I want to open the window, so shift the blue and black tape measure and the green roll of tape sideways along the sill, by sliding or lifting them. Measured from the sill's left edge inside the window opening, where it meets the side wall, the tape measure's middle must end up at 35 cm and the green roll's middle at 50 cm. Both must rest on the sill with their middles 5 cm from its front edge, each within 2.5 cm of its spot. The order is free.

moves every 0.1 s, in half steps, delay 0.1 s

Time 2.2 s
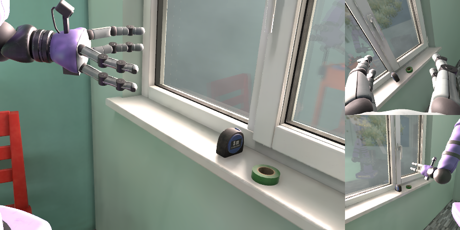C520 R480532402600507504501533406126t518426647i518574647m482574647r482426647e423455358

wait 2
Re488500498
Re479500497
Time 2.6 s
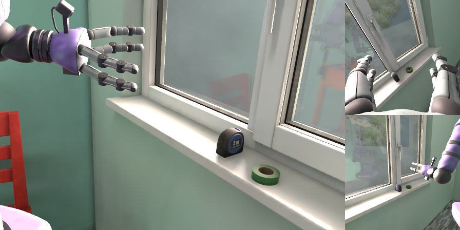C520 R480532402600507504501533406126t518426647i518574647m482574647r482426647e422455358

Re479500497
Re482500499
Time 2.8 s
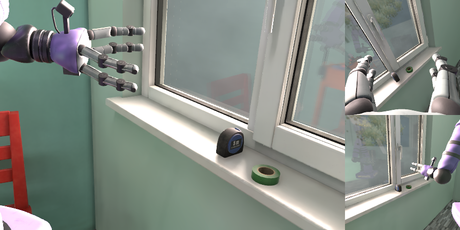C520 R480532402600507504501533406126t518426647i518574647m482574647r482426647e420455358

Re482500499
Re479500497
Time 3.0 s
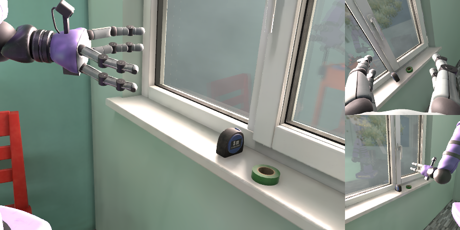C520 R480532402600507504501533406126t518426647i518574647m482574647r482426647e418455358

Re477502497
Re477502497
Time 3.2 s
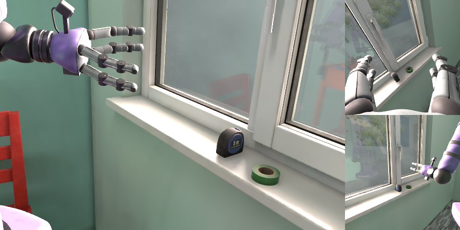C520 R480532402600507504501533406126t518426647i518574647m482574647r482426647e415456357

Re477502497
Re473502498
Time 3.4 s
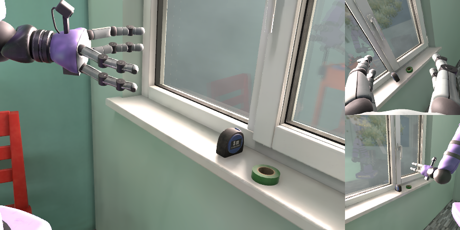C520 R480532402600507504501533406126t518426647i518574647m482574647r482426647e413456357

Re471504496
Re469506497
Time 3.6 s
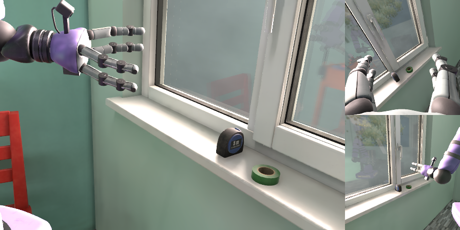C520 R480532402600507504501533406126t518426647i518574647m482574647r482426647e410456357

Re465506497
Re459508498
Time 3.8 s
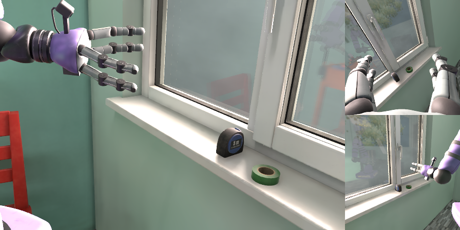C520 R480532402600507504501533406126t518426647i518574647m482574647r482426647e406457356

Re453510497
Re449514498
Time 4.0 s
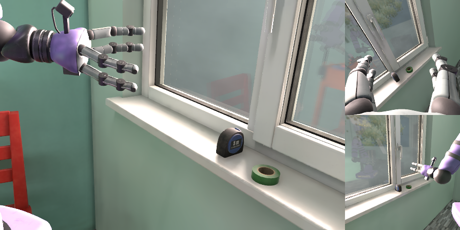C520 R480532402600507504501533406126t518426647i518574647m482574647r482426647e401458356

Re443518497
Re435524498
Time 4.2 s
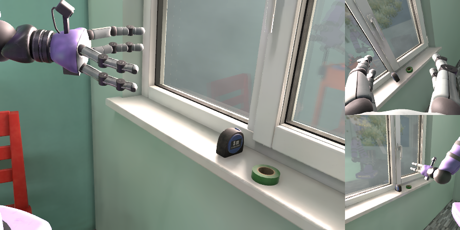C520 R480532402600507504501533406126t518426647i518574647m482574647r482426647e394460356

Re431530498
Re427536499
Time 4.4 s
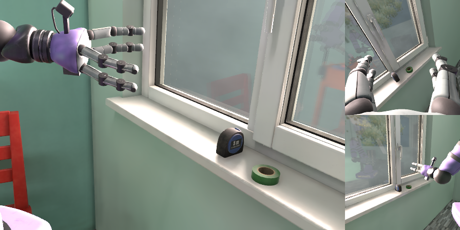C520 R480532402600507504501533406126t518426647i518574647m482574647r482426647e387463356

Re425542501
Re426548503
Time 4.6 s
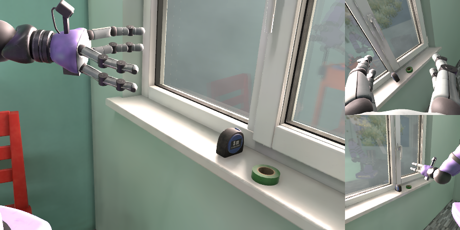C520 R480532402600507504501533406126t518426647i518574647m482574647r482426647e378468356

R502500500t500502500i500498500m500498500r500502500e430550505
R511506506497496505500t500508500i500492500m500492500r500508500e463530512
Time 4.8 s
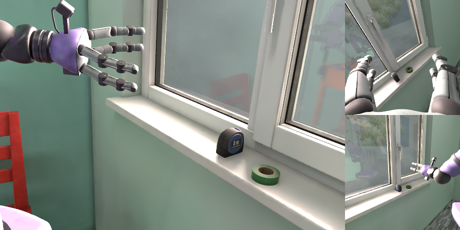C520 R480532402600507504501533406126t518427647i518573647m482573647r482427647e370474357

R525516516493492509500t500512500i500488500m500488500r500512500e505502517
R540524524489488518500t500511500i500489500m500489500r500511500e536482523
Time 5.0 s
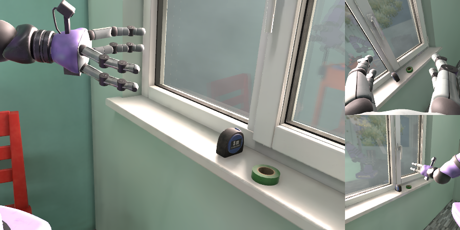C520 R481533404599509506503531405121t518431647i518569647m482569647r482431647e370474359

R551528529485484522500t500508499i500489499m500489499r500511499e554470524
R554528524484482525500t500506500i500489500m500489500r500511500
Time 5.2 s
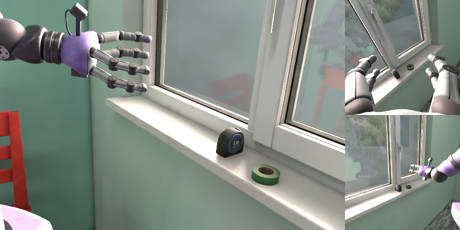C520 R486536407598517510505527404106t518439647i518561647m482561647r482439647e376471362

R549530529484480527500t500505500i500489500m500489500r500511500
R543526532484478527500t500506500i500488500m500488500r500512500
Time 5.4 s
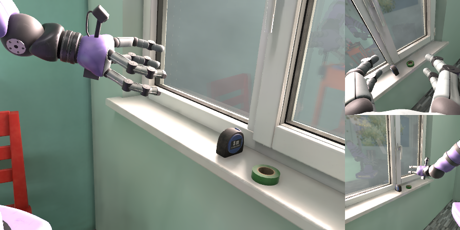C520 R493540409595527514509521403096t518442647i518554647m482554647r482446647e384467363

R541524532484478527500t500507500i500489500m500489500r500511500
R540522526484480527500t500508500i500489500m500489500r500511500
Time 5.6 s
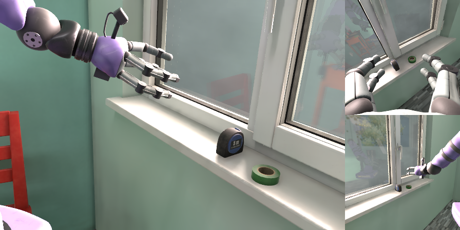C520 R497543413591537520515516402086t518446647i518548647m482548647r482452647e392463363

R542522526484480525500t500509500i500495500m500495500r500505500
R545524528484480525500t500509500i500496500m500496500r500504500
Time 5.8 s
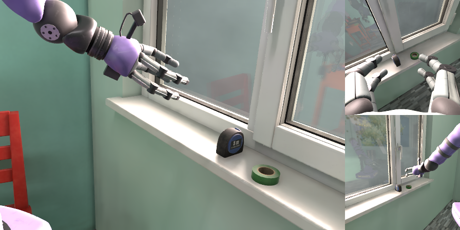C520 R502547417583550525523510403073t518452647i518541647m482541647r482459647e399461364

R546524523484480527500t500509500
R544520526484480527500t500504500i500487498m500487498r500513498
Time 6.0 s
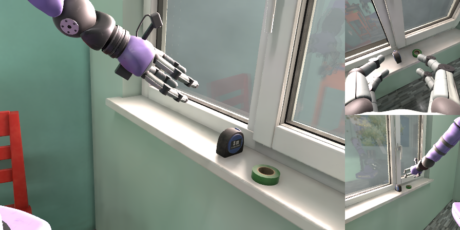C520 R507550420576559527529507405066t518458647i518540647m482540647r482460647e403462369

R543520528484480527500t500501500i500499500m500499500r500501500
R539524532482480527500t500501500
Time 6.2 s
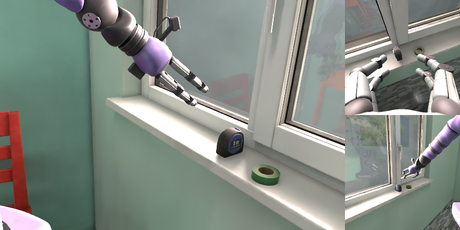C520 R511551423570566528534504406059t518460647i518535646m482535646r482465646e401469382

R546526525482480527500
R547528527484480527500
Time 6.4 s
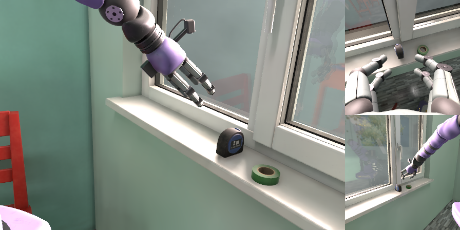C520 R515555426560575528540501409062t518460647i518537647m482537647r482463647e407473389

R545530532484480527500t500501500
R549532531484480527500
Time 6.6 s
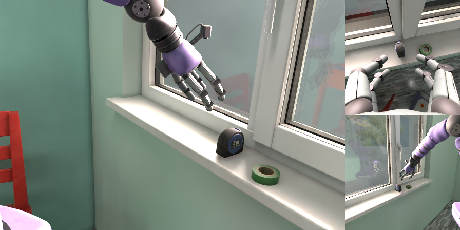C520 R520558429550582527547500412062t518460647i518539647m482539647r482461647e416476395

R549536531484480527500
R547542529487484522500
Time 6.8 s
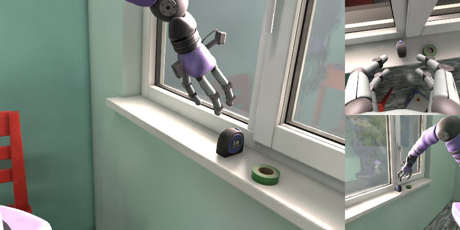C520 R525562433540588525554499416062t518461647i518539647m482539647r482461647e427480400

R538542525490488516500
R525534516495492509500
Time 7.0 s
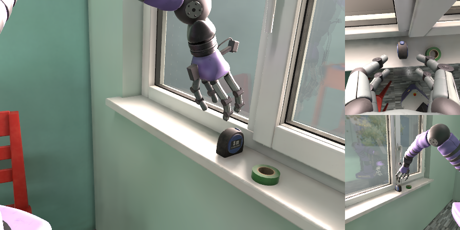C520 R530567436531592522558499419062t518461647i518539647m482539647r482461647e435485404

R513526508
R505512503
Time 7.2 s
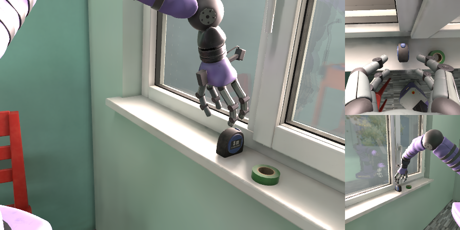C520 R532571437528594521560500420062t518461647i518539647m482539647r482461647e438487405

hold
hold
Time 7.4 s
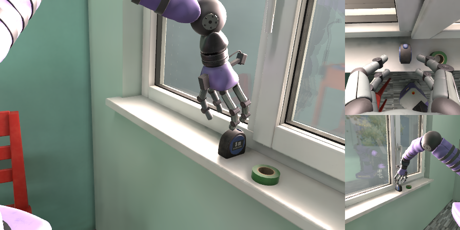C520 R533572438528593521560500420062t518461647i518539647m482539647r482461647e438487405

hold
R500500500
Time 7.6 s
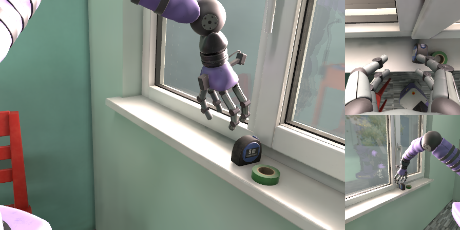C520 R533572437528593521560500420062t518461647i518539647m482539647r482461647e438487405

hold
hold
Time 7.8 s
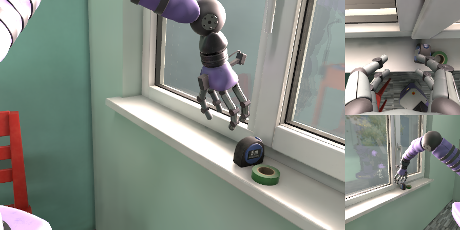C520 R533572438528593522560500420062t518461647i518539647m482539647r482461647e438487405

R512500486500508500500
R526502472500518500500e509514509
